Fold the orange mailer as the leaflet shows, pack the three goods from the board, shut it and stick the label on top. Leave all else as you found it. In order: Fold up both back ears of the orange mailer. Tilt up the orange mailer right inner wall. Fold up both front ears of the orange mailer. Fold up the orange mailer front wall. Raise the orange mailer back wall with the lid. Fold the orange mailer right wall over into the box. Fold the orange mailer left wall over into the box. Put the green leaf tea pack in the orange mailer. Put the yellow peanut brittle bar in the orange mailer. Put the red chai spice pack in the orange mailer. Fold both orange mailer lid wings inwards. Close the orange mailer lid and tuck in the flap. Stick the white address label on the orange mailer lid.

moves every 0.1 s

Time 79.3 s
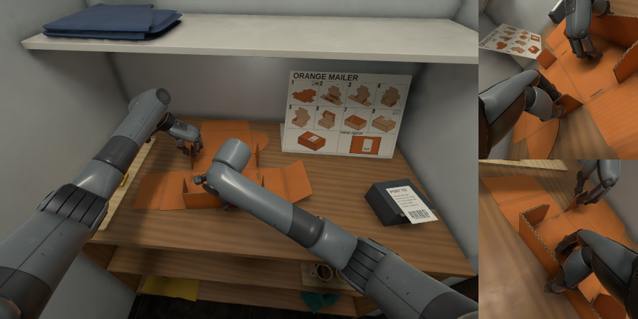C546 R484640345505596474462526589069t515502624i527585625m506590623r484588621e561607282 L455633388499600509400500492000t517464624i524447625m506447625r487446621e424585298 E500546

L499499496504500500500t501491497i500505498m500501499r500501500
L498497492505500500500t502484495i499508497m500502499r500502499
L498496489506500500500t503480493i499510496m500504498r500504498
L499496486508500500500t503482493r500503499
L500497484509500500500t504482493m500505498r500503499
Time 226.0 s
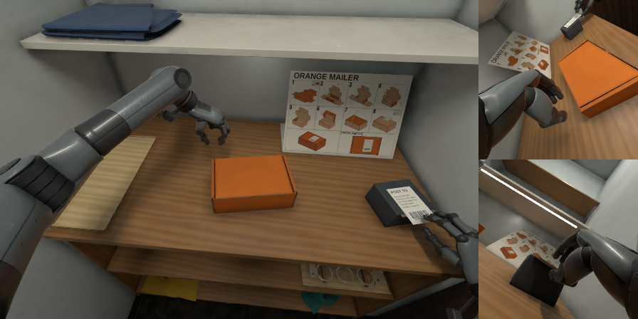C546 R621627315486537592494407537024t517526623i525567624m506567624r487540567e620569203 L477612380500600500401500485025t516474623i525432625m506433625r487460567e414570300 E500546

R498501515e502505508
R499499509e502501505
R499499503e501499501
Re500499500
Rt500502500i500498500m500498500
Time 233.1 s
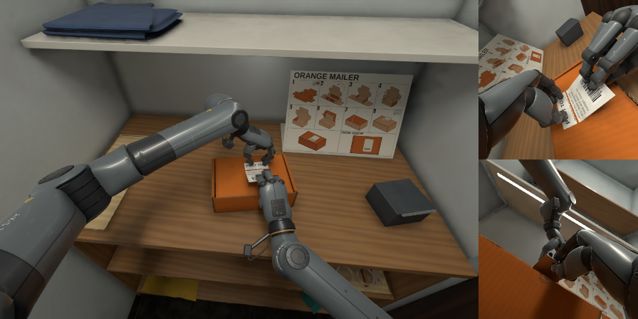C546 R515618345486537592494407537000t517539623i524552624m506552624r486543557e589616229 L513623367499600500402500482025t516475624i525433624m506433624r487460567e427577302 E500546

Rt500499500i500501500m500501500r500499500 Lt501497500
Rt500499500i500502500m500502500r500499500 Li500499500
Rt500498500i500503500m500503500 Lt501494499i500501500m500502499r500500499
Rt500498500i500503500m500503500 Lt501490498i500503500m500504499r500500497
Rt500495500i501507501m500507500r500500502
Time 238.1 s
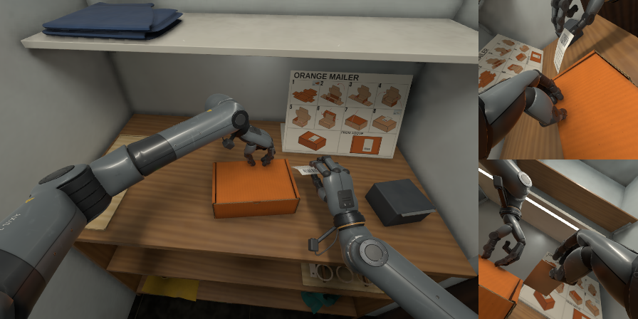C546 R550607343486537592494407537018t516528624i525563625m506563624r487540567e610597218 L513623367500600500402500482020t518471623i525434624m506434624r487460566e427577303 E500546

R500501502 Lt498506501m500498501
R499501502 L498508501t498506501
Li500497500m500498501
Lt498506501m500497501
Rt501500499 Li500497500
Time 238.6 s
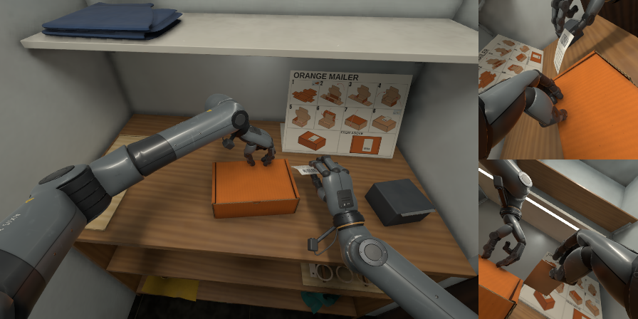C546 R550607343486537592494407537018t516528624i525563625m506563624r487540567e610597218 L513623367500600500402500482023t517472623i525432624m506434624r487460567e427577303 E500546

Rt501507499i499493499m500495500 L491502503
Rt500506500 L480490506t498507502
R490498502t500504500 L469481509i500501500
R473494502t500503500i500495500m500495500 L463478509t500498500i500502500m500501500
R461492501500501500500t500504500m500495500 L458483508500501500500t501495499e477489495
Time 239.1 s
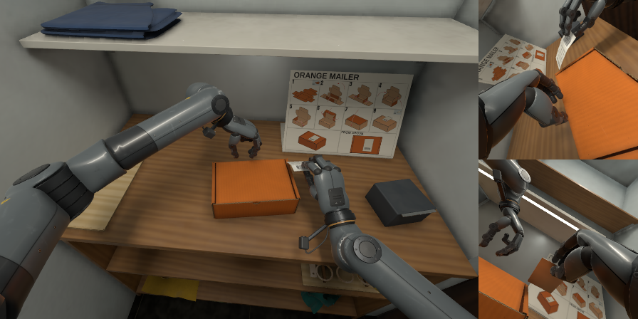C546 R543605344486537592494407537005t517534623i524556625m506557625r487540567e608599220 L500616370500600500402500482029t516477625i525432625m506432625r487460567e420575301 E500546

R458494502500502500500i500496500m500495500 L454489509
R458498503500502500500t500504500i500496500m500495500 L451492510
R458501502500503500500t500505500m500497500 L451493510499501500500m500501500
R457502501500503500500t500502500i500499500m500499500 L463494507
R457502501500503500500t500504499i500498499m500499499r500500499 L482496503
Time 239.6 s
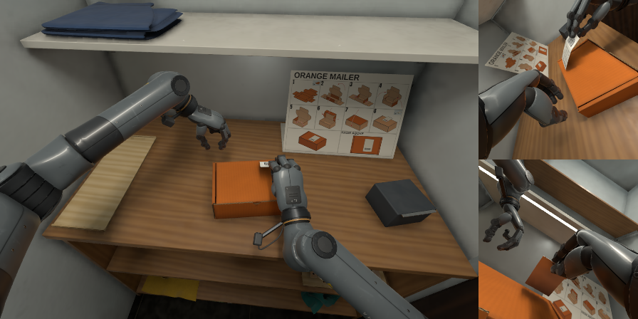C546 R520605345491537592496407537000t517538624i524553625m506553625r487540567e596612230 L478612374500600500401500484024t516474624i525433625m506433625r487460567e410571297 E500546

R467501501500502500500t501507497i500497498m500497498r500500497 L496499501
hold
R498500500t501508498i500495499m500496499r500500497 L502501500
R500501500t501507498m500496499r500500497 L501500499
Rr500500497
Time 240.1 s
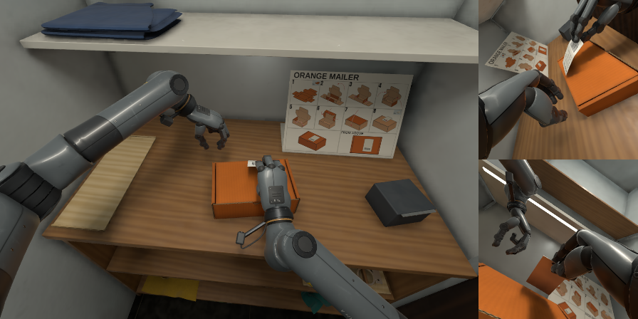C546 R514605345493537593497407537000t517538624i524552625m506551625r487540563e588616233 L477612374500600500401500484024t517474624i525433625m506433625r487460567e409571297 E500546

Rr500500497 L499500500
Rr500500497
R501500499
R502499498r500501498 L500501501
hold
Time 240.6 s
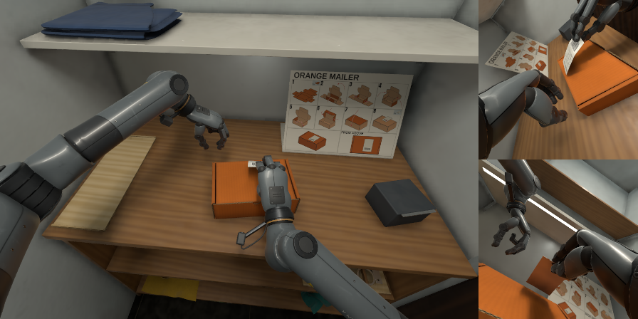C546 R514605345492537593497407537000t517538624i524552625m506551625r487541559e589616233 L477612375500600500401500484024t516474624i525433625m506433625r487460567e410571297 E500546

hold
hold
R502502497500493501500 L515501494
R504505495499487503500 L530502489
R504508496499489502500 L537503486
R502510498 L537502486e509502504
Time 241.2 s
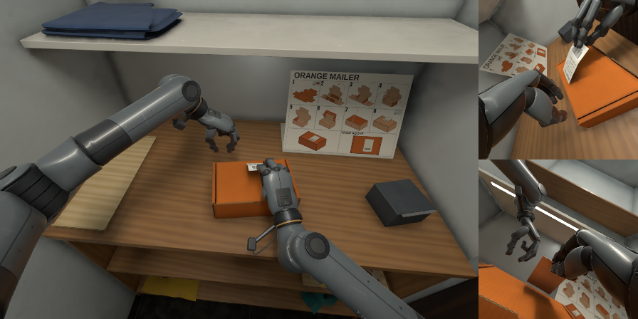C546 R514607343480538590494407537000t517538624i524552625m506551625r487541558e595612232 L487613371500600500401500484024t517474624i525433625m506433625r487460567e412573298 E500546

R500512499 L535503486
R498513498 L534503486
R499512496 L534505487
R501511495 L534508488
R502511494 L530512490
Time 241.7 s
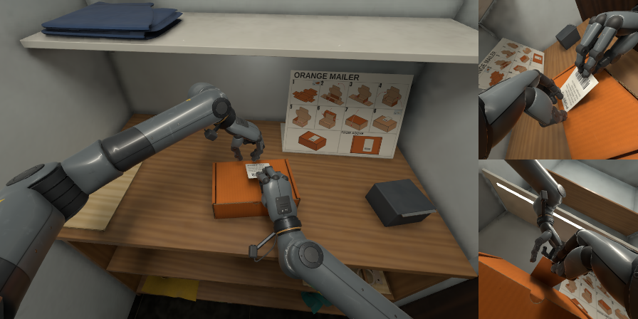C546 R515613342479538590494407537000t517538624i524552625m506551625r487541558e594613229 L506615364500600500401500484024t517474624i525433625m506433625r487460567e419574300 E500546

R501511494 L524515492
R500511495 L516516495
R500510497 L510516497
R500506498 L505514499
L503511499
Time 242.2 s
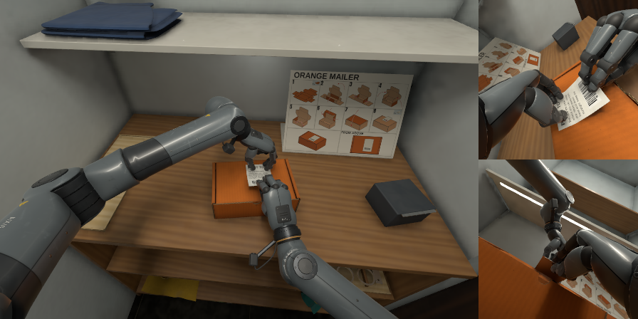C546 R515618340479538590494407537000t517538624i524552625m506551625r487541558e594613227 L514623362500600500401500484025t517474624i525433625m506433625r487460567e425578301 E500546

L500510499
Lm500499500
Lt501498500
Lm500499500
Rt501506499i500497499m500498499r500501500 L500510500t501497500
R501499501t500502500i500499500m500499500r500501500 Lm500499500
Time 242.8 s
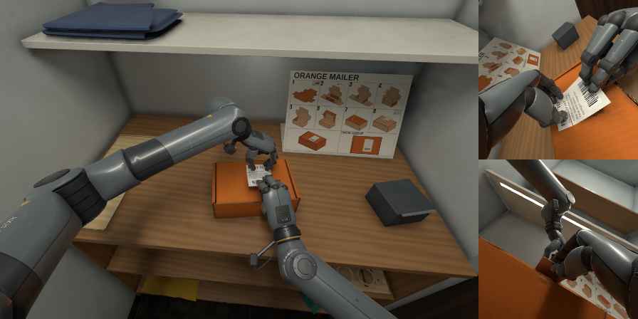C546 R515618340479537590494407537000t517538624i524552625m506551625r487542558e594613228 L515623362499600500401499484025t517475624i525433625m506433624r487460567e425578301 E500546

Rt500499500i500501500m500501500r500499500
R500498501t500498500i500501500m500501500r500499500 L499510500t501496500
R501498501i500503500m500502500
R501498501t500498500m500503500 Lm500499501
Rt500495499i501509501m500508500r500500501 L500510499t500496500
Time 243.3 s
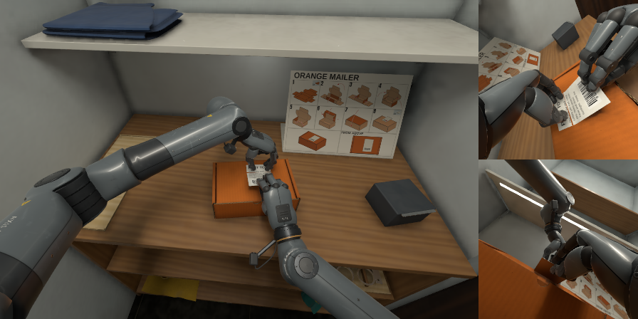C546 R515617340480538590494407537002t517535624i524554625m506553625r487541558e594613228 L515623362499600500401499484025t517475624i525433625m506433624r487460567e425578302 E500546

R500499501t500492499i501512501m500510500r500499504
Rt500492499i501509500r500499506
Rt500494499i500503499r500499506 L499510500t501495499
Rt500497499r500500504
Rt500500499r500500503
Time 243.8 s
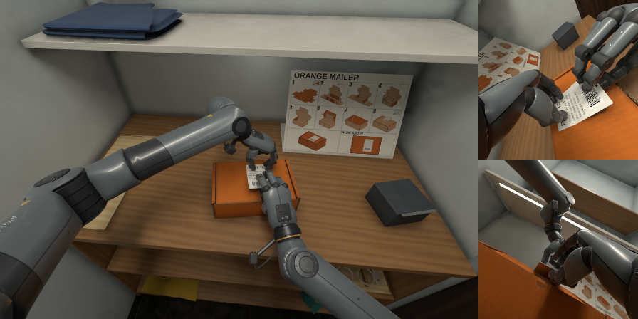C546 R515617340480537590494407537023t517524623i525563625m506563625r487540565e594613228 L515623362499600500401499484025t517475624i525433625m506433625r487460567e425578301 E500546

R501500498 Lt501495499m500500501
R501499495t500503500 Lm500500501
R501499494 Lt500494499m500500501
R501498493t501505500 Lm500499500
R500498492t501505499
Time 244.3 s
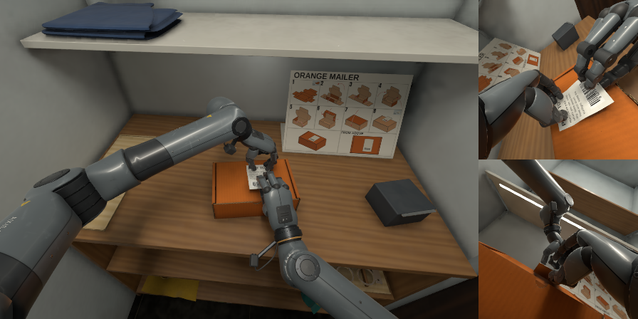C546 R515617339480537591494407537023t516524624i525563625m506563625r487540567e595612226 L515623362500600500401500484024t518474624i525433625m506434624r487460567e425578301 E500546

R500501502t501506499 L500500501500500500500
Rt501506499
Rt501504499 Lt499501500
Lt500504501
Rt501500500
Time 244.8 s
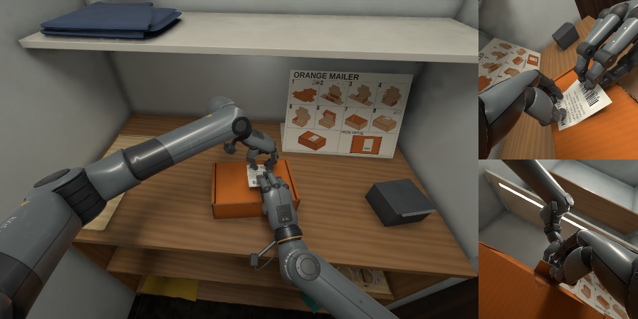C546 R515617339479538590494407537016t517531623i525563625m506563625r487540567e594612226 L515623362500600500401500484021t517470623i525433625m506433624r487460567e425578301 E500546

hold
Lt500502500
Rt500498501 L500501500t499502500
Lt499503500
hold
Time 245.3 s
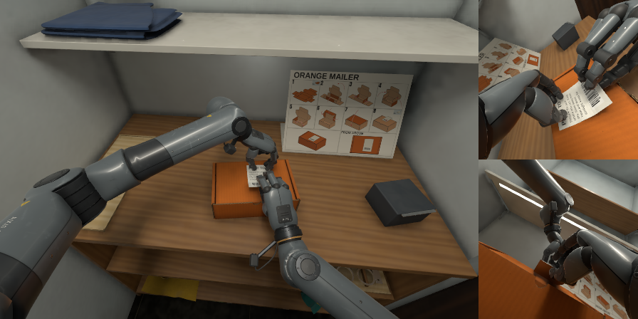C546 R515617339479538590494407537017t518529623i525563625m506563625r487540567e594612226 L515623362500600500401500484023t517473623i525433625m506433624r487460567e425578301 E500546

Rt499499500
hold
Rt499499500
L500498497m500501500
L500495492
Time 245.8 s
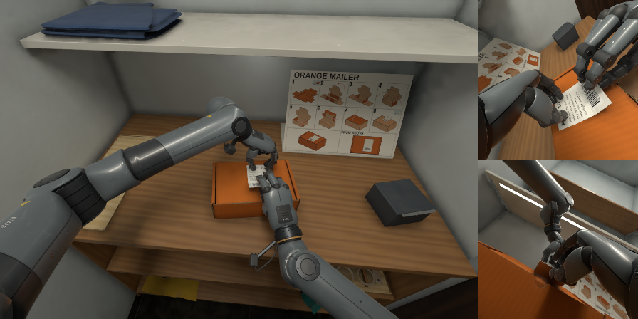C546 R515617339479538590494407537018t517528624i525563625m506563625r487540567e594613226 L515622361500600500401500484025t517474623i525433625m506433624r487460567e425578301 E500546

L501493486t500499500
R499500499 L501493482
R499500500 L501498484m500499500
R500500501 L501506491
R500501502 L501511496
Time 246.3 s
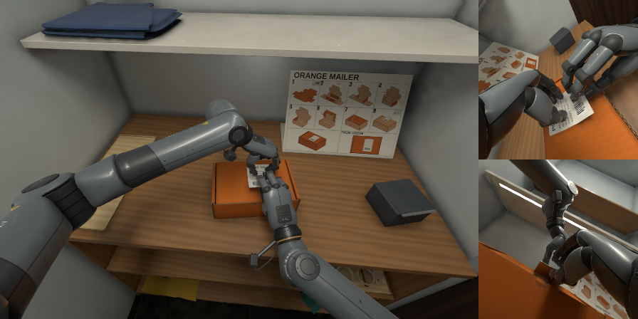C546 R515617339479538590494407537019t516528624i525563625m506563625r487540567e594613227 L515621355500600501401500484024t517474623i525433625m506433624r487460567e421579299 E500546

R500501503 L501510498
L500509499
R500499500499500500500t501501500 L500511500
R500499501493500500500t501502500 L500512500
R500498502487500500500 L499512500499501500500
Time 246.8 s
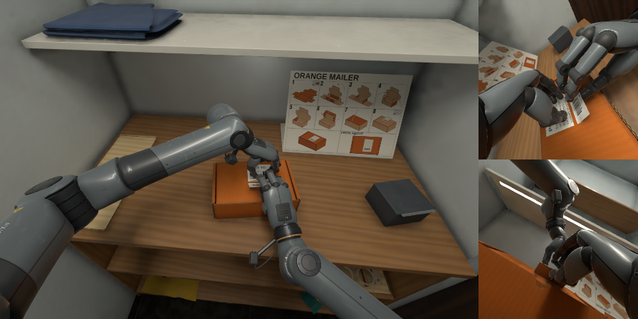C546 R515617340480541589494409541021t516526624i525563625m506563625r487540567e594613228 L516623355499600501401500484025t516474623i525433624m506433624r487460567e421580299 E500546

R500498502484500499500t501504500 Lt501499500
R500497502484500499500t501504499 L499512500499500499500t501495499i500502499m500502499r500500498
R500496501484500499500 Lt501494499i500503499r500500497
R500496500483499499500t501504499
R500496499488499499500t502504499 Li500501500m500501500r500500497
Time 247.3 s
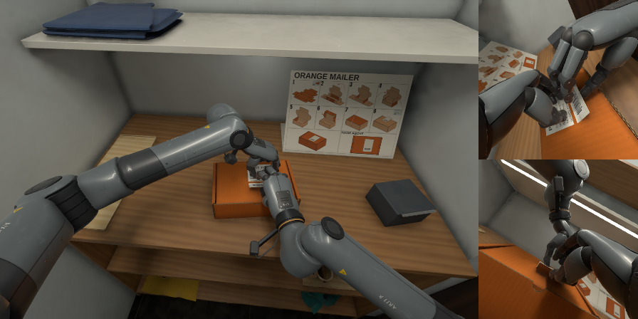C546 R515617340481565573493425565020t516527624i525563625m506563625r487540567e602607238 L515623354499600501401499484021t517473623i525435624m506435623r487460564e422580299 E500546

Lr500500497
R500498498498500500500
R501501501t500501500 Lr500500497
hold
Lt501501501i500497501m500498501r500499500
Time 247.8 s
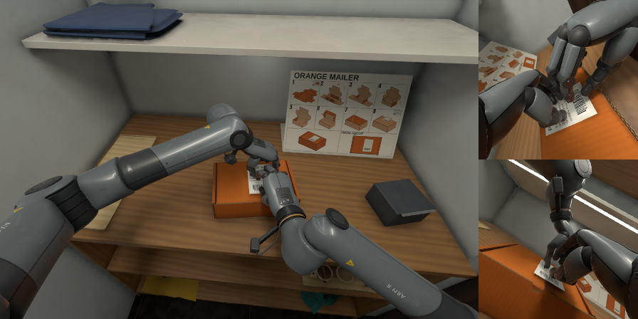C546 R515616340481569570492428569016t518531623i525563625m506563625r487540567e603606240 L515623355499600501401499484021t516472623i525435624m506435623r487460560e422580299 E500546

Rt499500500 Li500498501r500500506
Li500498501
R501501504 Li500498501m500498501r500501505
R501502504 Lt501500501r500500502
Li500497500m500498501
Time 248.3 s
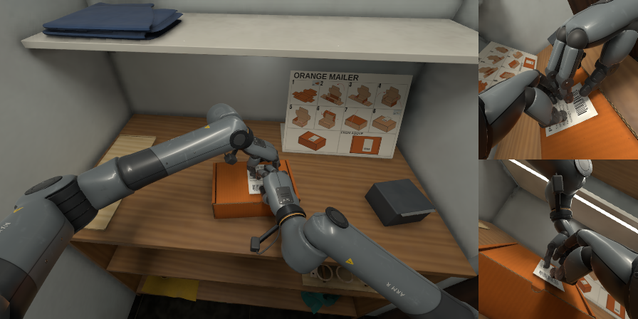C546 R515616340481569570492428569016t517531623i525563625m506563625r487540567e603606241 L516623355500600501401500484023t516474623i525435625m506434624r487460566e421580299 E500546

R501501502
Lt502500501m500498501
R505498502 Li500500501
R520489500502501500500 Li500501500
R536481499505502500500e522480480 L499511500
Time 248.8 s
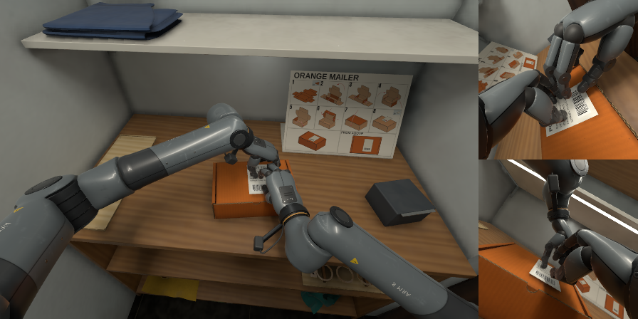C546 R519614340482568571493427568016t517531623i525563625m506563625r487540567e606603239 L516623355500600501401500484024t517474624i525432625m506433625r487460567e422580299 E500546

R545480500508503500500e523477472 L500505500
R548484503510503499500e518478468 L500498499
R550488504513504499500e508486462 L500493496m500498500
R549491503515506499500e496498457 L500489492m500499500
R540494501513506499500e486508462 L500491487t499500499m500501499
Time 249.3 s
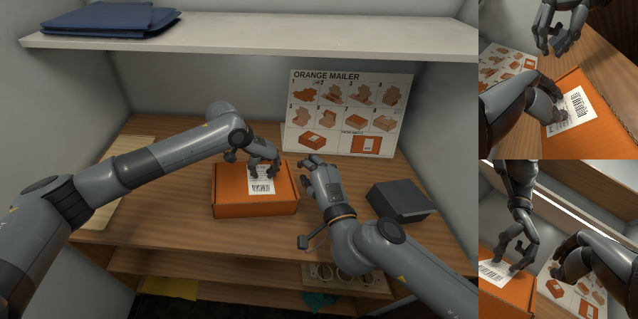C546 R544605340487553584496415553016t517531623i525563625m506563625r487540567e613594220 L515620352500600500401500484025t518474624i525433625m506431625r487460567e420579298 E500546

R531497501511505499500e481514469 L500495486
R527499502511504499500e478516473 L500498486
R524500502510504499500e478515478 L501500487
R514500500e485510487 L501503486
Re494505496 L501507486
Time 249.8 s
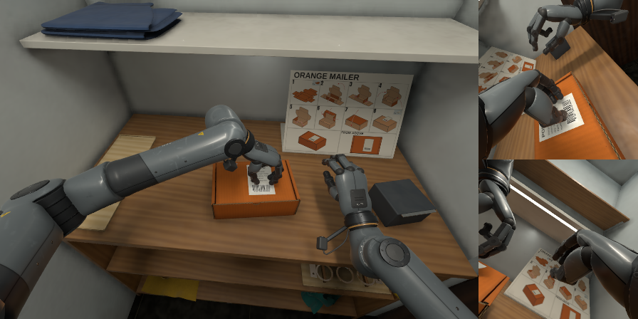C546 R557604341493538592497408538016t517531623i525563625m506563625r487540567e604600208 L516620345500600500401500484024t517474623i525433625m506433624r487460567e416581296 E500546

L501510491
L500512497
L500510500
L500509500
L500509499
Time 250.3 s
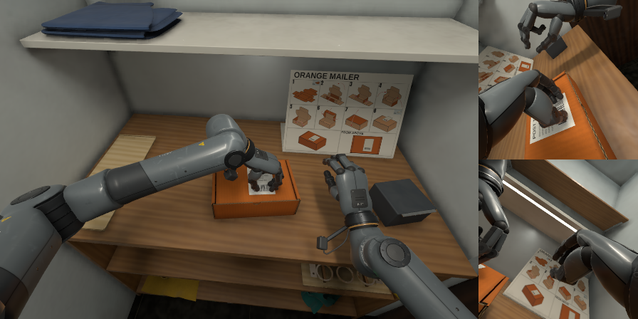C546 R557603341493538592497407538016t517531623i525563625m506563625r487540567e603601208 L516623343500600500401500484025t517474623i525433625m506433624r487460567e416583295 E500546

L500510499
L500510500
Lt501499501
hold
Lt501498501m500500501
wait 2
